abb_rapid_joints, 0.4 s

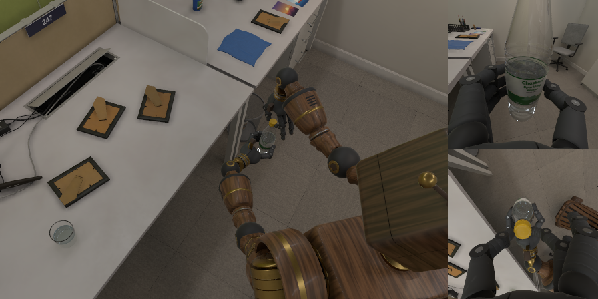R joints 62 -18 41 -8 -105 168, 714 -42 1002, -1 0 -100, -90 -43 1, 24, tips 0 -22 144, 23 80 144, 0 19 146, -23 80 144. L joints 29 -7 45 85 -52 -13, 714 -39 863, 53 -84 -14, -85 -53 0, 53, tips 0 38 144, 23 -33 147, 0 -33 147, -23 -32 146. Torso joints 798. Camera -78 470 2086, 53 -22 -82, -25 -96 9
T_ROB_R: MoveAbsJ [62.4,-17.8,41.3,-8.3,-105.0,168.2], vmax, fine, tool0;
T_ROB_R: g_MoveTo 23.8;
T_ROB_R: Set_thumb [0.0,-22.4,144.3];
T_ROB_R: Set_index [23.0,79.6,144.2];
T_ROB_R: Set_middle [0.0,19.2,145.9];
T_ROB_R: Set_ring [-23.0,79.6,144.2];
T_ROB_L: MoveAbsJ [29.3,-7.4,45.2,84.8,-51.8,-12.8], vmax, fine, tool0;
T_ROB_L: g_MoveTo 52.8;
T_ROB_L: Set_thumb [0.0,37.9,144.4];
T_ROB_L: Set_index [23.0,-32.7,146.6];
T_ROB_L: Set_middle [0.0,-32.6,146.6];
T_ROB_L: Set_ring [-23.0,-32.4,146.4];
Set_torso [798.1];

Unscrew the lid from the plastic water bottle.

T_ROB_R: MoveAbsJ [61.8,-18.0,42.4,-8.8,-105.2,164.0], vmax, fine, tool0;
T_ROB_R: g_MoveTo 9.1;
T_ROB_R: Set_thumb [0.0,5.0,131.8];
T_ROB_R: Set_index [23.0,77.8,144.6];
T_ROB_R: Set_middle [0.0,-20.2,123.5];
T_ROB_R: Set_ring [-23.0,77.8,144.6];
T_ROB_L: MoveAbsJ [29.2,-7.4,45.3,84.8,-51.9,-12.7], vmax, fine, tool0;
T_ROB_L: g_MoveTo 38.1;
T_ROB_L: Set_thumb [0.0,8.2,135.6];
T_ROB_L: Set_index [23.0,-15.3,142.6];
T_ROB_L: Set_middle [0.0,-15.2,142.6];
T_ROB_L: Set_ring [-23.0,-14.6,141.7];
